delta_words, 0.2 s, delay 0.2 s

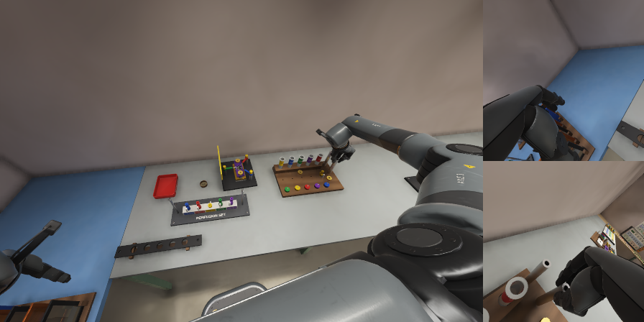R 473 600 554, 4 100 -4, 92 -2 39, 7, tips 17 33 123, 24 56 124, 6 57 124, -13 40 64. L -467 459 67, -1 100 0, 97 1 -23, 96, tips 17 13 122, 29 -106 123, 6 -107 125, -18 -107 121. Base. Head -17 48. Camera 722, 0 74 67, 100 0 0

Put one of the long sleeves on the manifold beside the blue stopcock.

R left 10 up 68 away 1 tipaway 0 close 7t502521492i499488496m500489495r500500495 L right 0
